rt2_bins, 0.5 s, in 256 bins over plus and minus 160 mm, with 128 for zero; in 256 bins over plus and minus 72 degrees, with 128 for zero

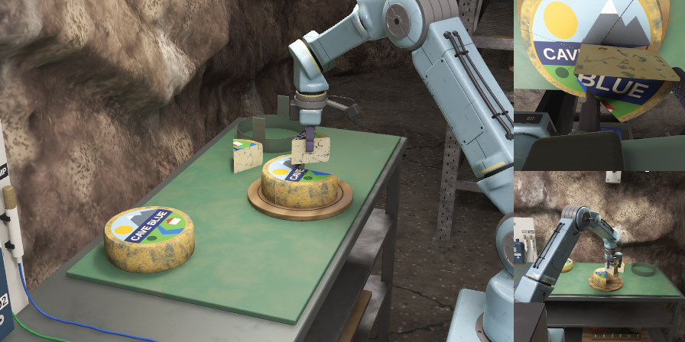R 536 -332 134, 0 1 -100, 25 -97 -1, 67. Camera 100 1099 733, 33 -85 -40, -93 -36 -1

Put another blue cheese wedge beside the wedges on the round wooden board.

0 118 112 129 129 128 151 38
